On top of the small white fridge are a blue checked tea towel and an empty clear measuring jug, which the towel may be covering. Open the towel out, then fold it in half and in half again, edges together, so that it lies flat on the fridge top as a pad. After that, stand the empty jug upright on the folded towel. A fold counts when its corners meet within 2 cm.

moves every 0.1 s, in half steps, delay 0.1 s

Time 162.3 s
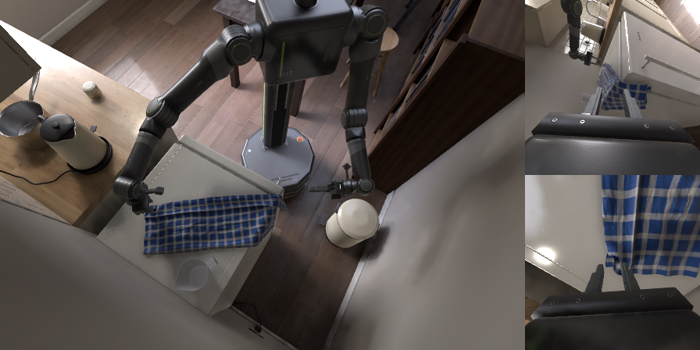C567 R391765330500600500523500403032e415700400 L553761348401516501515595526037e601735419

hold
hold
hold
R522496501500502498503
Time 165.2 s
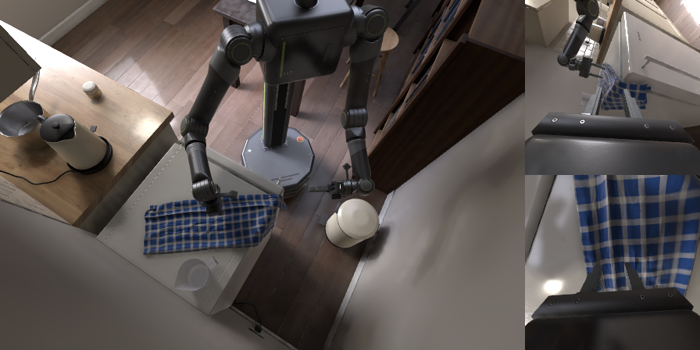C567 R463770331513599502511500401043e438727400 L553761348401516501515595526037e601735419

R502516502
R502508502
hold
hold
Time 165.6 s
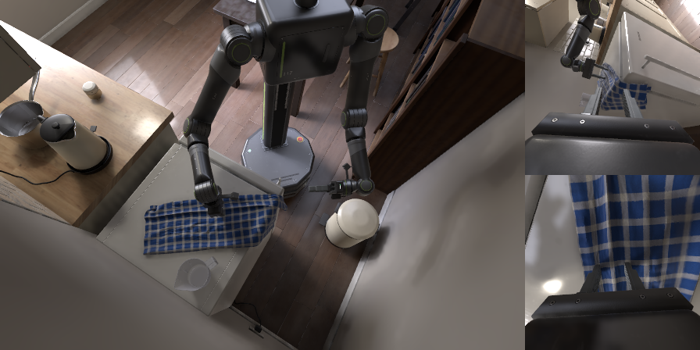C567 R463773331512599501512500401043e440728401 L552761348401516501516595526037e601735419

R502498502500502500460
R500498502500502500460
R500498502500500500460
hold
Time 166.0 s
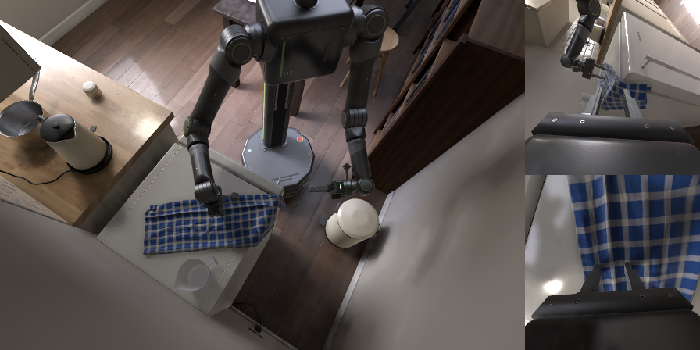C567 R463773331512599502511500401030e440728401 L552761348401516501515595526037e601735419

R502498502500500502470
hold
hold
R501498504
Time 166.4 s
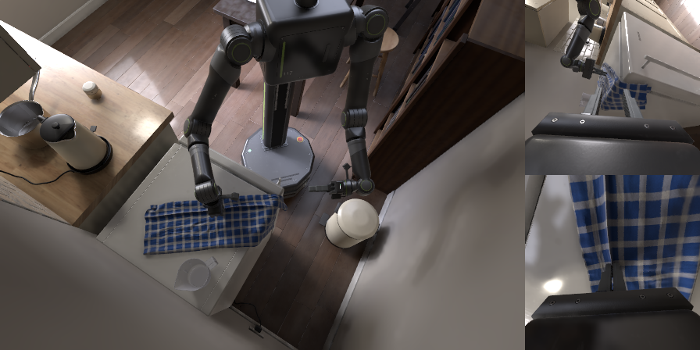C567 R463773331512599502511500401002e440728401 L553761348401516501515595526037e601735419

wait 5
R500498502
hold
hold
R502494502
R504490503
R506486503
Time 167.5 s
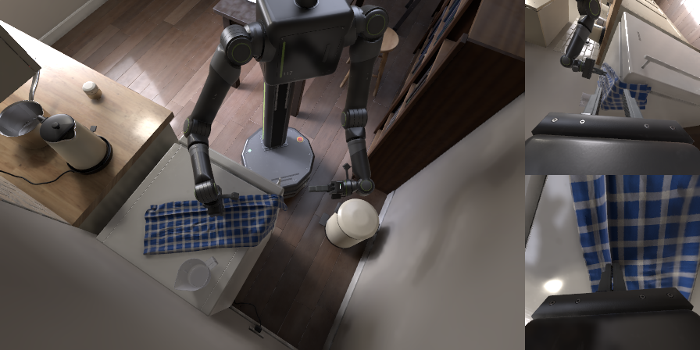C567 R463773331512599502511500401002e440728401 L552761348401516501516595526037e601735419

R510486504
R512488502
R514492502
R514494504
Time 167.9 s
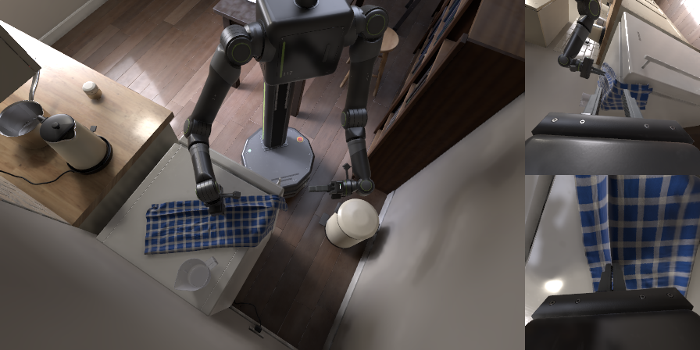C567 R465771331512599502511500401002e440728400 L552761348401516501515595526037e601735419

R514496504
R512498504
hold
R504498503
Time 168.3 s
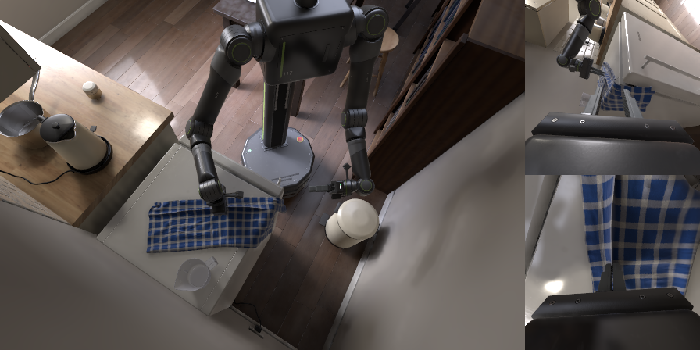C567 R467770331512599502511500401002e442729400 L553761348401516501515595526037e601735419

hold
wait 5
R500502502
R500506502
R501508504
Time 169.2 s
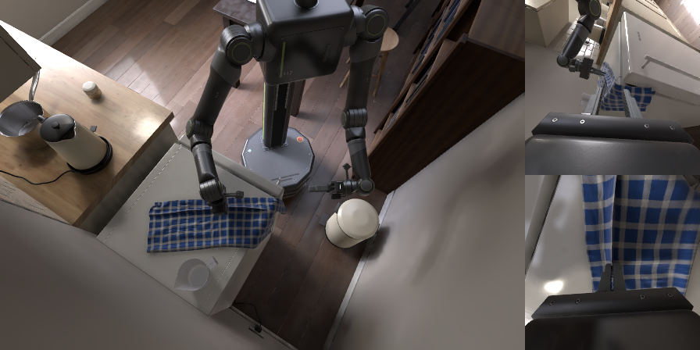C567 R467771331512599502511500401002e442729400 L553761348401516501515595526037e601735419

R501506504500500500524
hold
hold
R502498502
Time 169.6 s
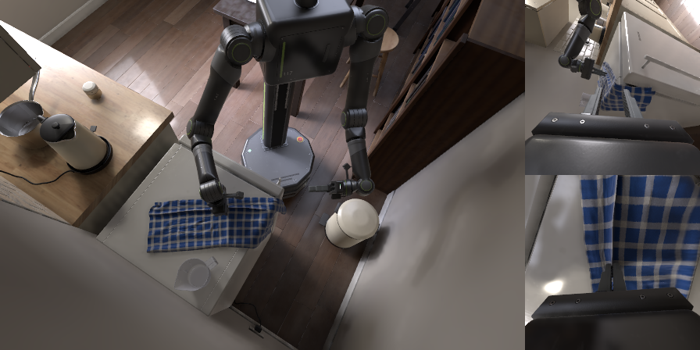C567 R467772331512599502511500401002e443730401 L553761348401516501515595526037e601735419

hold
hold
R502494502
R497478504
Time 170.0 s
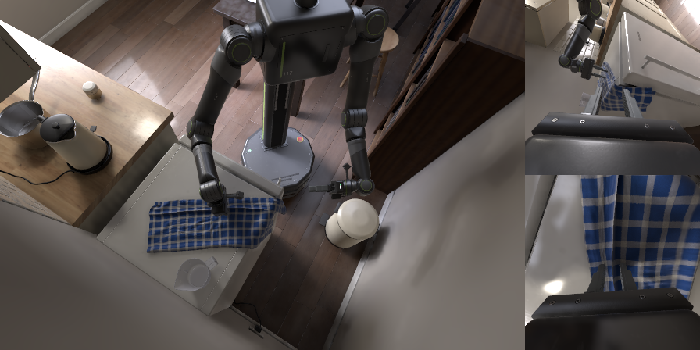C567 R467772331512599502511500401026e443730401 L552761348401516501515595526037e601735419

R491458505498498500507
R477448507498490500500
R464448509498480502512
R454466509498472502500
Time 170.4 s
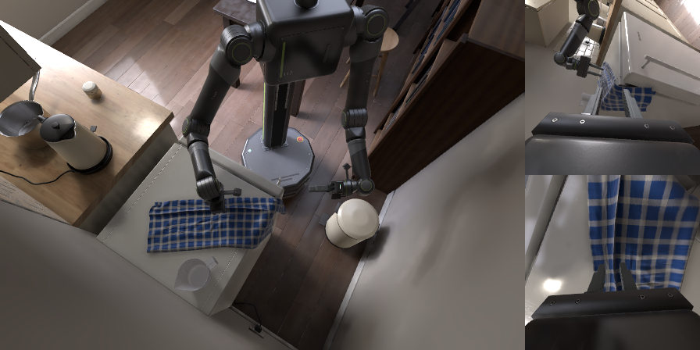C567 R463764332512599501516499401026e435724400 L553761348401516501515595526037e601735419

R450486508498466502516
R450496508497464504500
R450496508495464503505
R450496507495464503500
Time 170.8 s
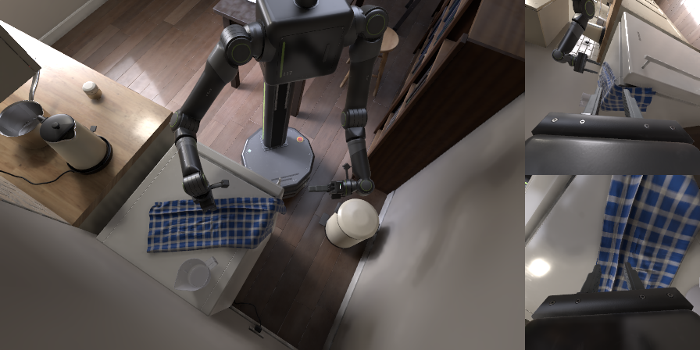C567 R452761333509600502541498409047e427719402 L552761348401516501515595526037e601735419

R448496506497464504504
R450496508497466504500
R450496507495466503505
R450498507495464503500
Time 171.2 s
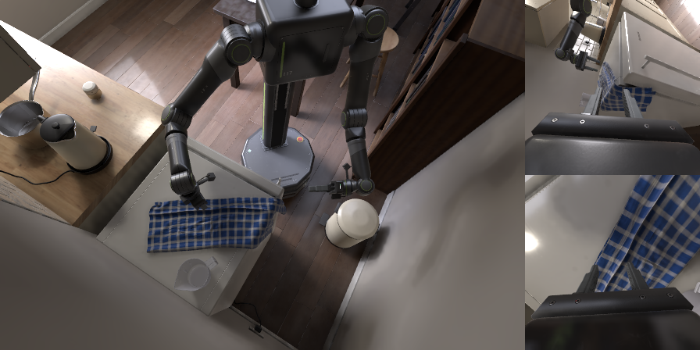C567 R441760334507600501564497424056e420713405 L552761348401516501515595526037e601735419

R452500507498464502504
R452500507498464502500
R455500505497464504504
R455500505497464504500
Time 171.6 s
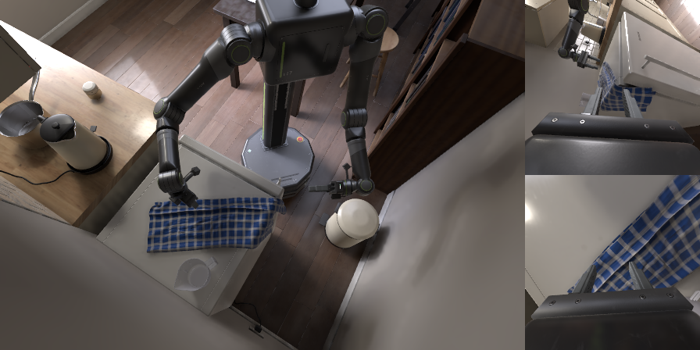C567 R430761335505600501583496445064e416708408 L552761348401516501515595526037e601735419

R455500505500464502505
R457502505500464502500
R457504505497464504504
R455504505497466504500
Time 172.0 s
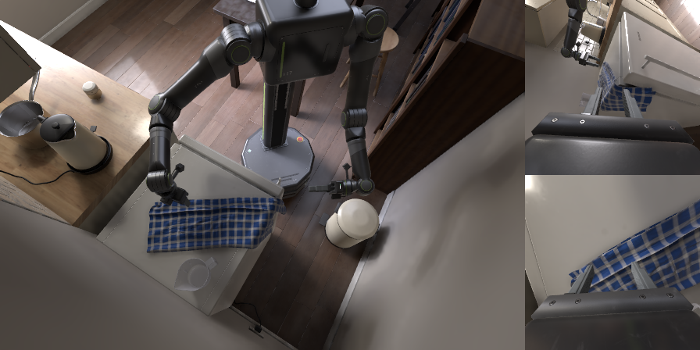C567 R419762335503600501595497470073e413705409 L552761348401516501515595526037e601735419

R455502505500466502504
R457500503500464502500
R459502504498464502503
R461502504498468502500
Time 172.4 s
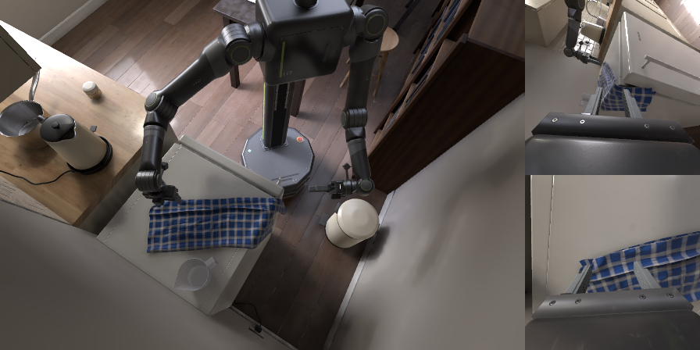C567 R410763336502600501600498493077e412703409 L552761348401516501516595526037e601735419

R467500505499474504500
R483498503500484502500
hold
hold
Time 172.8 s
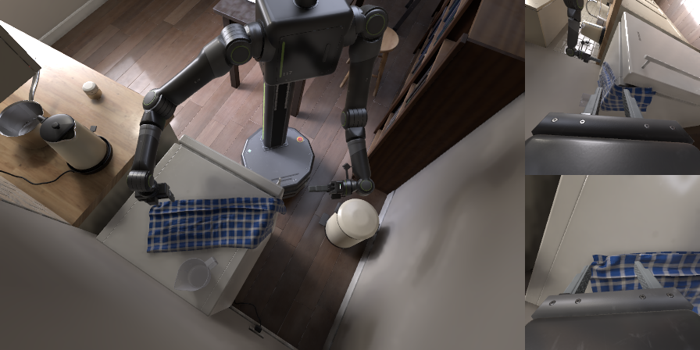C567 R403763336500600500599500513080e411701409 L552761348401516501516595526037e601735419

R502498502
R502500502500502502472
R512512500
R523526497500502500460
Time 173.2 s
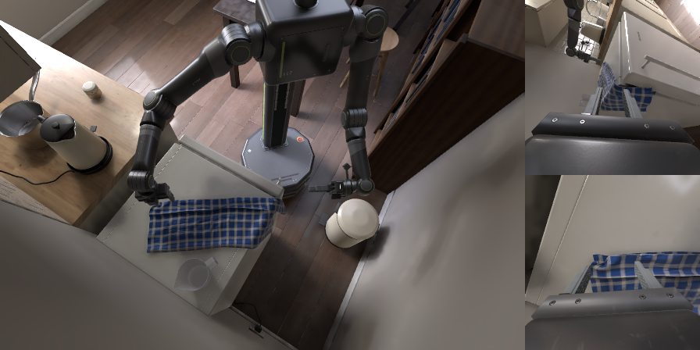C567 R404765336500600500599500512080e412703409 L552761348401516501516595526037e601735419

R525530496500502500460
R521528497498502500460
R512524500498500500468
R506520503500500500500
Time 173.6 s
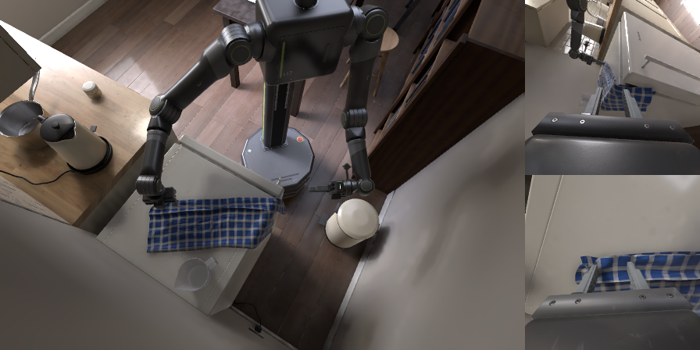C567 R408771334500600500599500511040e415708408 L553761348401516501516595526037e601735419

R504514503
R502508502
hold
hold
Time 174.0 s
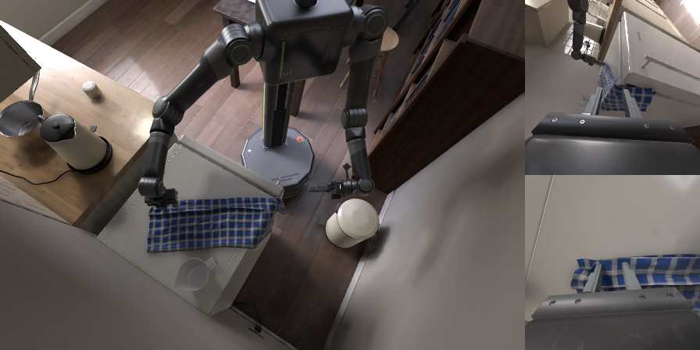C567 R408774334500600500599500511036e417709407 L553761348401516501515595526037e601735419

R502500502500500500490
R502500502500500500490
R502500502500500500490
R502500502500500500490
R502500502500500500490
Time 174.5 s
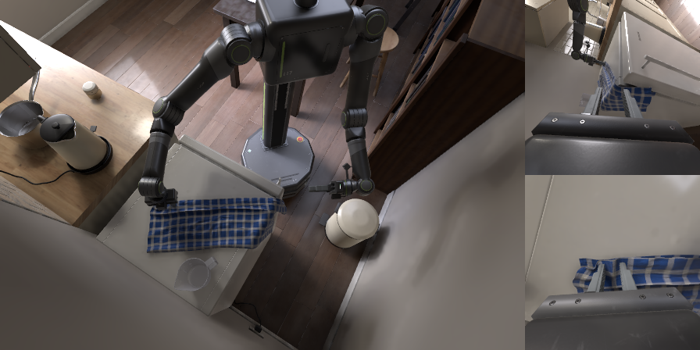C567 R408774334500600500599500511026e417709407 L553761348401516501515595526037e601735419

hold
R499500504500502500492
R499500504500502500492
R501500504500500500495
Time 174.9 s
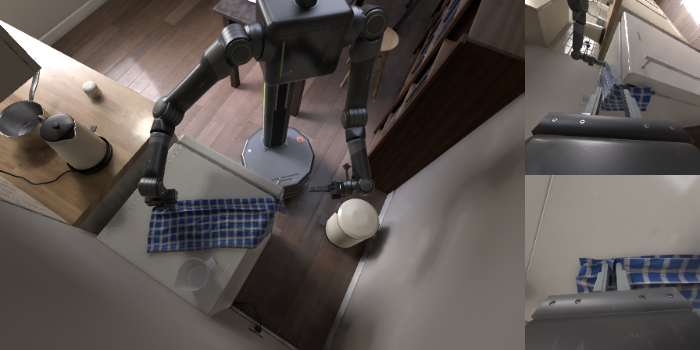C567 R408774334500600500599500511006e417709407 L553761348401516501515595526037e601735419

hold
hold
hold
hold
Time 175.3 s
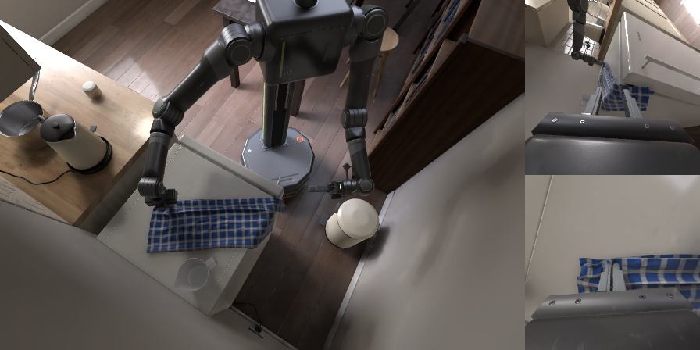C567 R408774334500600500599500511003e417709407 L553761348401516501515595526037e601735419

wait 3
R501494504
R501490504
R503484505
R504478503
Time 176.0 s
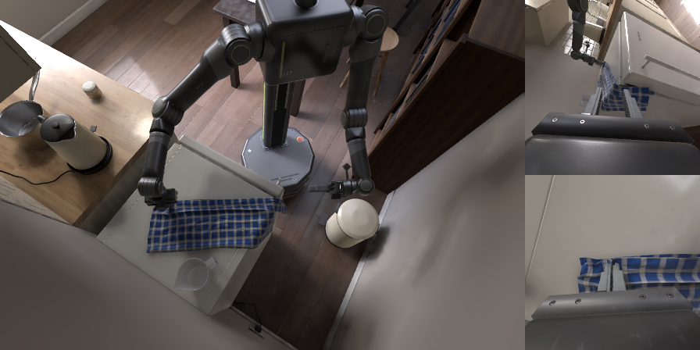C567 R409772334500600500599500511003e416709407 L552761348401516501516595526037e601735419

R504476503
R504478503
R504486503
R502492502
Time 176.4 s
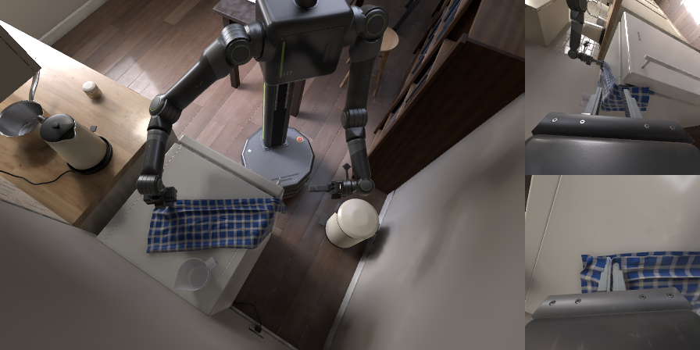C567 R409769334500600500599500511003e415707407 L553761348401516501515595526037e601735419

hold
hold
R501496504
hold
hold
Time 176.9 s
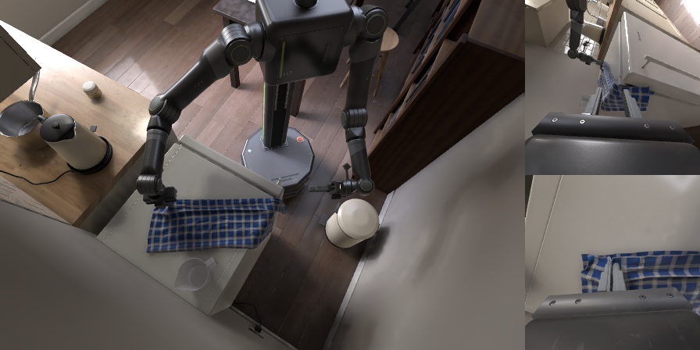C567 R409768334500600501599500511003e414706408 L553761348401516501516595526037e601735419

R503504505
R507510505
R509512505
R511512506
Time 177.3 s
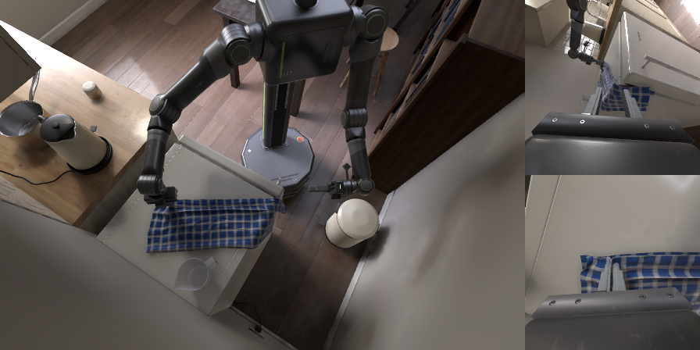C567 R410770335500600501599500511003e415708408 L552761348401516501516595526037e601735419

R511512506
R509510505
R507508505
R505506505
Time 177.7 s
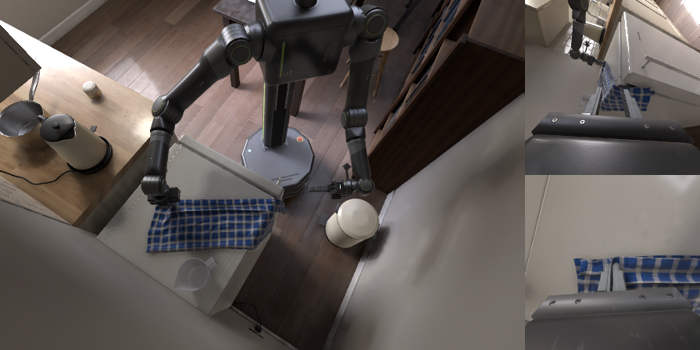C567 R412773335500600501599500511003e416710409 L553761348401516501516595526037e601735419

R503504505
R501502504498500500534
R502500502
R502500502500500500500
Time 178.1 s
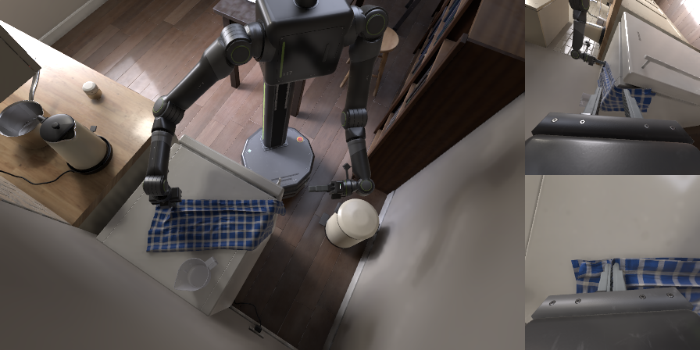C567 R412774336500600500599500511003e416710409 L553761348401516501515595526037e601735419

hold
hold
hold
hold
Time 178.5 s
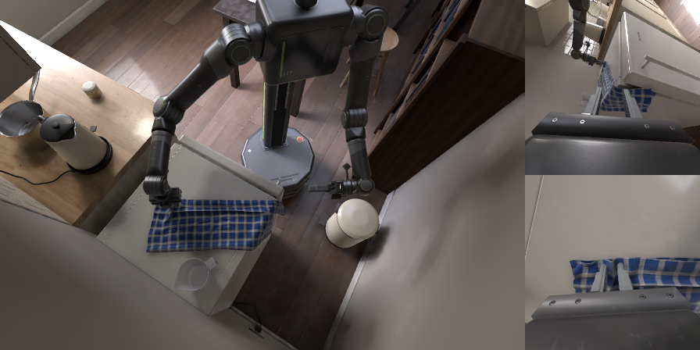C567 R412774336500600500599500511032e417710409 L553761348401516501515595526037e601735419

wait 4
R501502504
R501504504
hold
R502504502500500500490
R502504502500500500490
R501504504500500500490
hold
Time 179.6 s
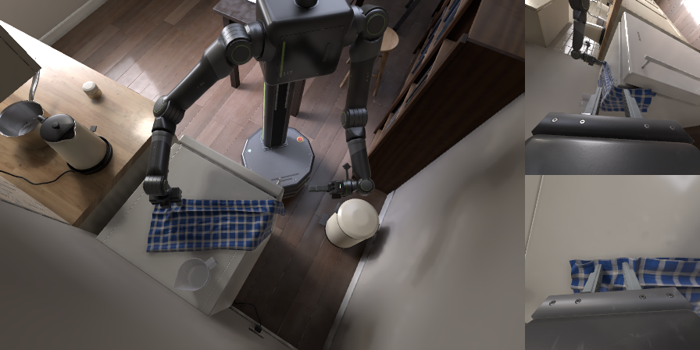C567 R412774336500600500599500511036e417710409 L553761348401516501515595526037e601735419

hold
R501504504500500500490
R501504504500500500490
R499504504500500500492
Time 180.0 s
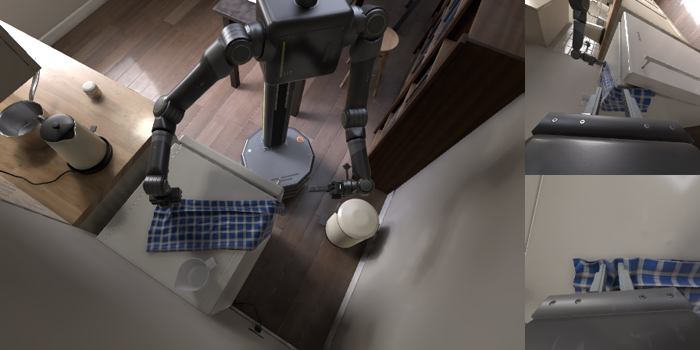C567 R412774336500600500599500511017e417710409 L553761348401516501515595526037e601735419

R499504504500500500492
R499504504500500500495
hold
hold
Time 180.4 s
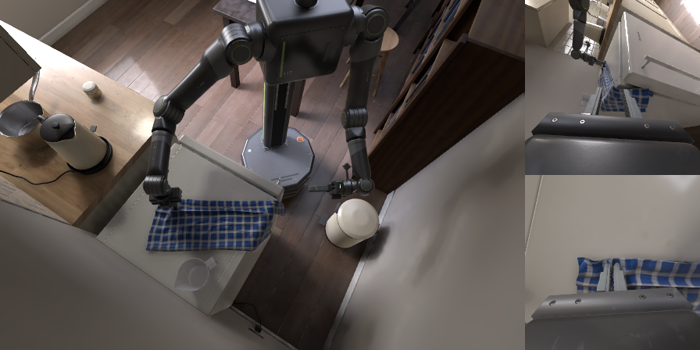C567 R412774336500600500599500511004e417710409 L553761348401516501515595526037e601735419

hold
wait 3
R501490504
R503474505
R508458503500504500500
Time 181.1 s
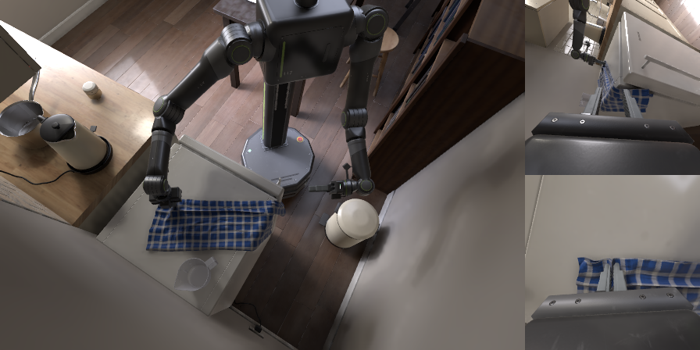C567 R412773336500600500599500511004e415709409 L552761348401516501516595526037e601735419

R512448502500506500500
R518436501500510500500
R522428499500516500500
R524428500500518500500
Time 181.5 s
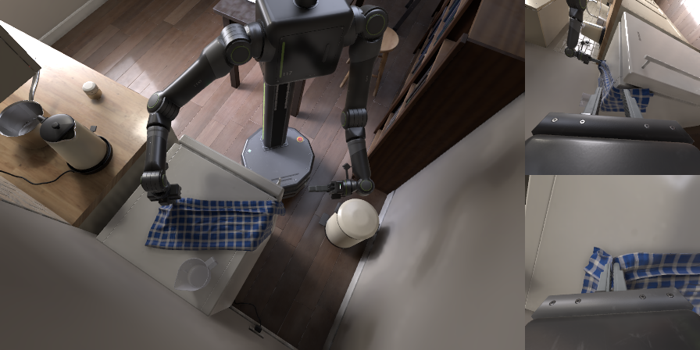C567 R415761336500600500600500505004e411703409 L553761348401516501515595526037e601735419

R522434499500516500500
R516448500500510500500
R512466502500506500500
R508482503500504500500
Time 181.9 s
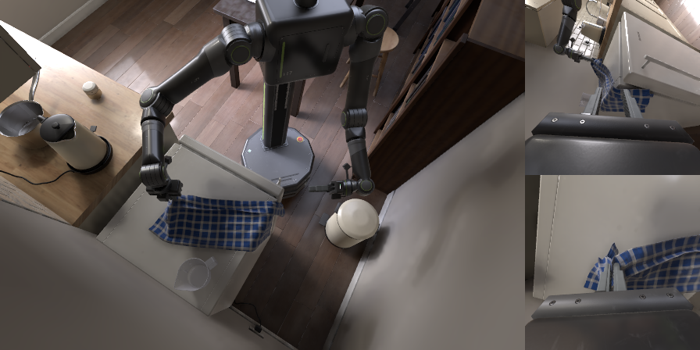C567 R419749335500600500600500496004e409698408 L553761348401516501515595526037e601735419

hold
hold
hold
hold
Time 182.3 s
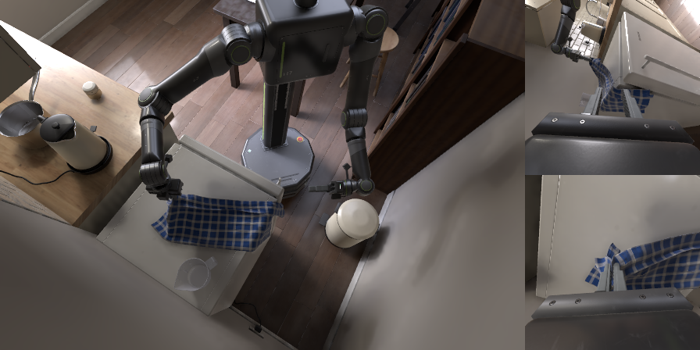C567 R420747335500600500600500494004e409697408 L552761348401516501516595526037e601735419

hold
hold
hold
R514480502499506496500 L512488504508498499500
R530460503499512494500 L524478504518494501500
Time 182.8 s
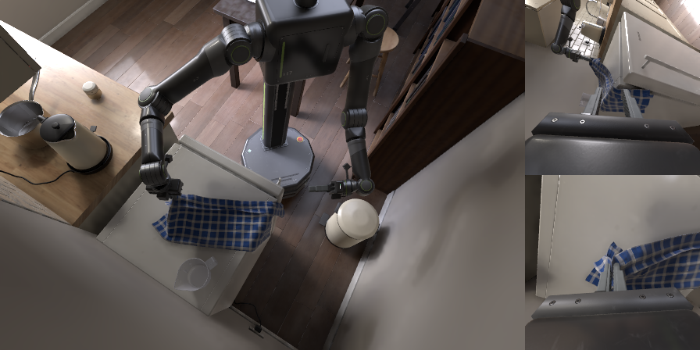C567 R420747335500600500600500494004e409697408 L552761348401516501515595526037e601735419

R544442503498516490500 L536470505524490500500
R554430502496518487500 L543464507530490501500
R558424503496520485500 L546460505534490501500
R560426503498520486500 L546460503535488499503
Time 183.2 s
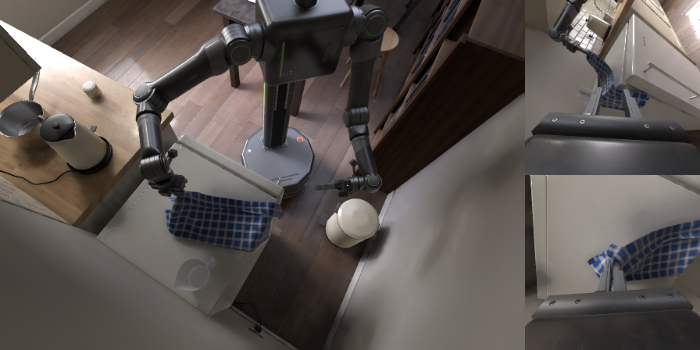C567 R430734335508600497598491481004e406688406 L561754349401516498513587547037e606737423

R561428501498520486500 L544458503534488501500
R562428502498520484500 L542458502534488501500
R568432502499520482500 L539456498534488501500
R574438503499522480500 L535452493534488503500
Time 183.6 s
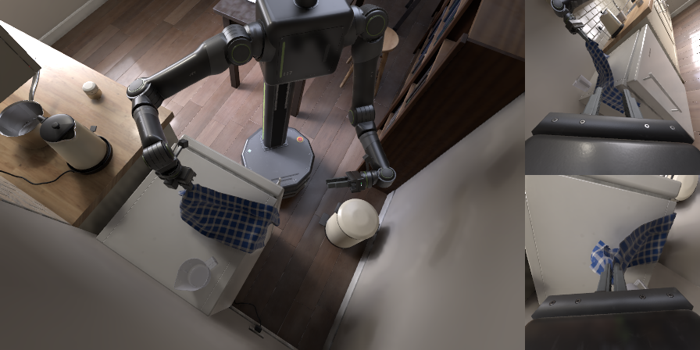C567 R442720335517598494593482468004e405683404 L569746349402517493508574567037e611737425

R581444502502522476500 L532446489534488505500
R587446501504522474500 L527444484534488505500
R589448502504524474500 L525444482536488505500
R589448502504524474500 L527444484536488505500
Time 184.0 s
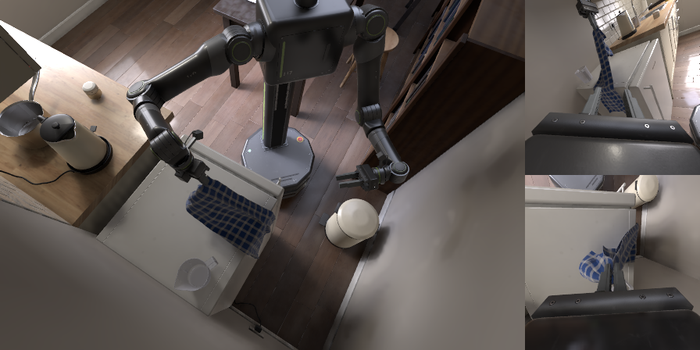C567 R462706335534593491580466451004e409682397 L577733345402517488498551586040e619734423

R589448502504522472500 L527444484534488505500
R591450502504522474500 L525444484534488505500
R595456499506522477500 L521448485532490505500
R600466493506522477500 L514452486530490505500
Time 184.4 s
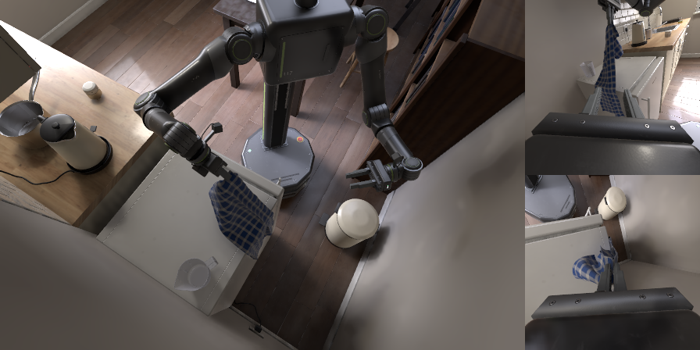C567 R479696334548587488565455439004e414686391 L582723342403517484490529595040e623731421

R603482488507518481500 L506464487528490504500
R603496486508516485500 L496472489523492506500
R604504484508514487500 L491476491519492505500
R602508483508512487500 L489478492517494505500
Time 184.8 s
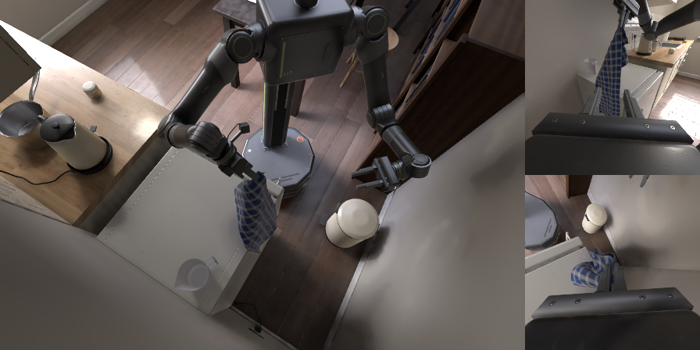C567 R505692331559579485547451427004e439702374 L583714338403517481482506598040e625728417

R602508483508512487500 L489478494519494505500
R602508483508512489500 L489478492520492503500
R602506481508512489500 L489478492518492503500
R602506481508512489500 L491478493517494505500
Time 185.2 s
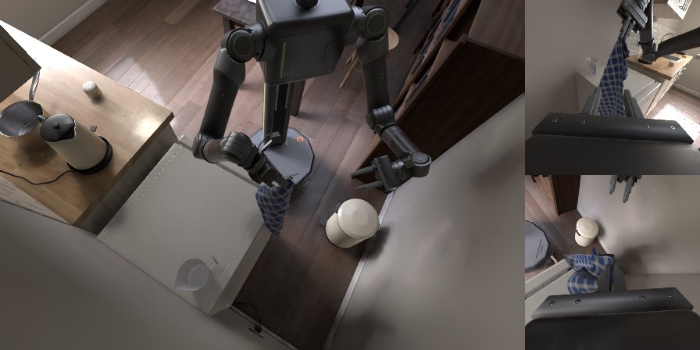C567 R527695326565575485536453420004e466712368 L580709335404518478476491597040e624727415

R598508483508512489500 L491480493517494505500
R589506485506512489500 L491482495517494505500
R566504490505510493500 L490484496514496502500
R544502493503506494500 L492488499508498501500
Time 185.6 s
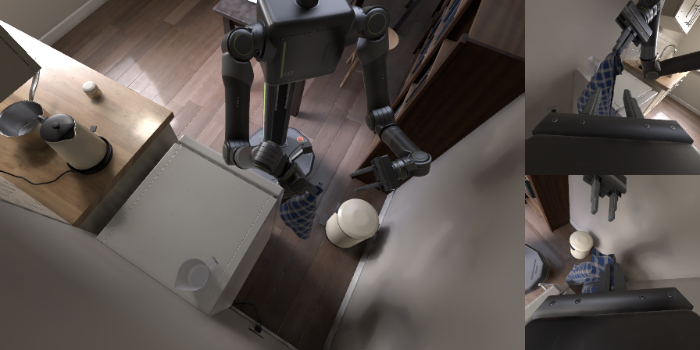C567 R546696322569571484526455415004e483715368 L578706333404517476473478594040e623726413

R521500497
hold
hold
hold
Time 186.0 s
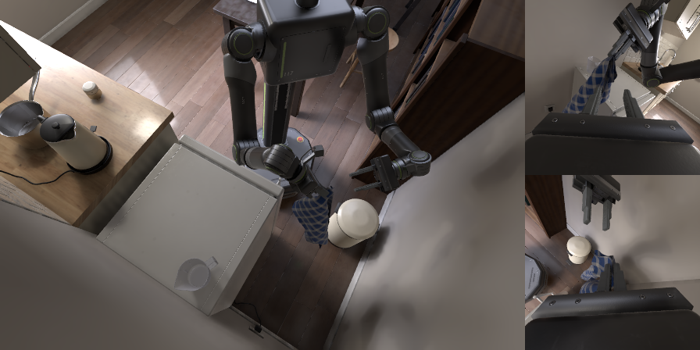C567 R553697321570570483523455414004e490716369 L577705333404517476472474593040e622726412

hold
hold
R498498502 L498500502
hold
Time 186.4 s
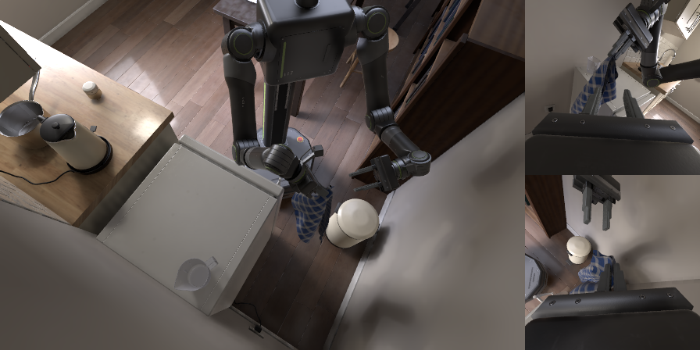C567 R553697321570570483523455414004e489716369 L577705333404517476472474593040e622726412

hold
hold
hold
hold
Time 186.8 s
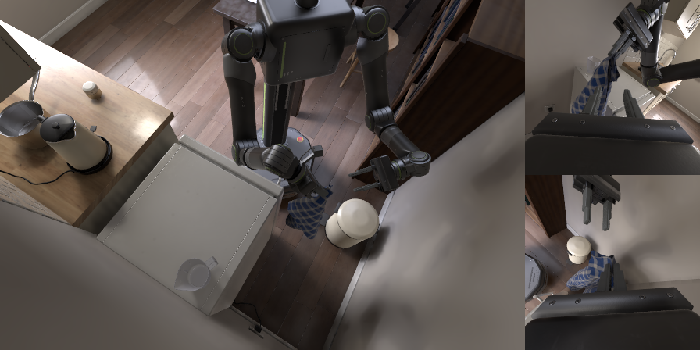C567 R552697321570570483523456414004e489716369 L577705332404517476472474593040e622726412

hold
hold
hold
hold
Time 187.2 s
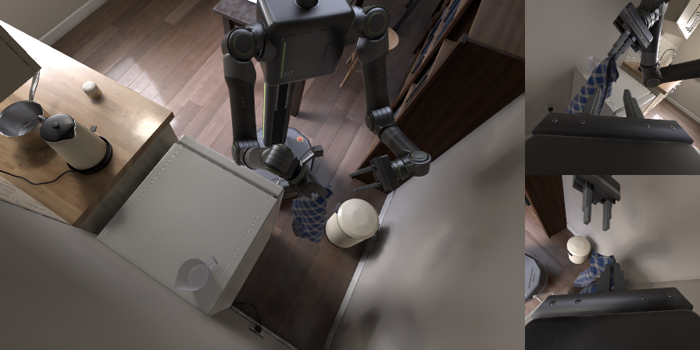C567 R552697321570570483523456414004e489716369 L577705332404517476472474593040e622726412

hold
hold
hold
hold
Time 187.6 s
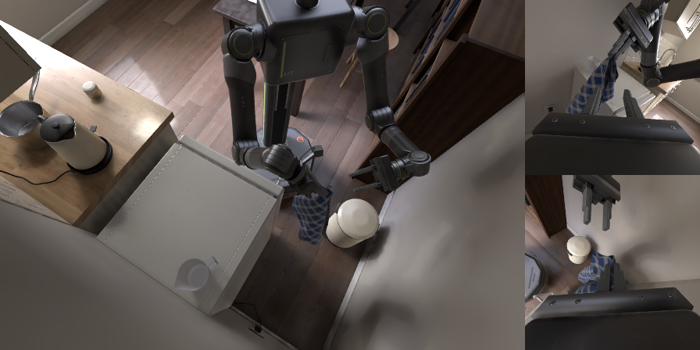C567 R552697321570570483523456414004e489716369 L577705332404517476472474593040e622726412

hold
hold
hold
hold
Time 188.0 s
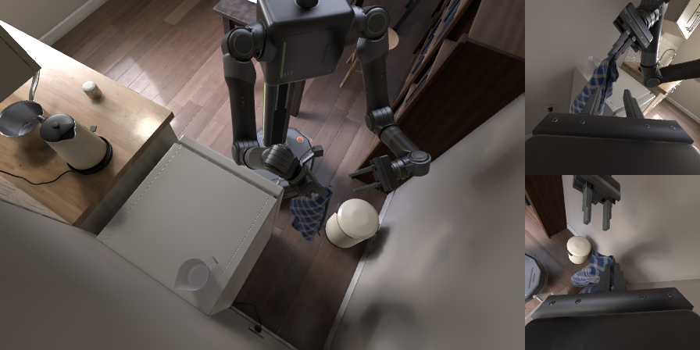C567 R552697321570570483523456414004e489716369 L577705332404517476472474593040e622726412

hold
hold
hold
hold
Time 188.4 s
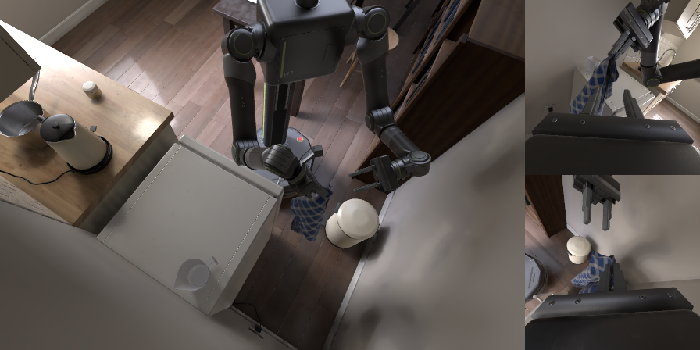C567 R552697321570570483523456414004e489716369 L577705332404517476472474593040e622726412

hold
hold
hold
hold
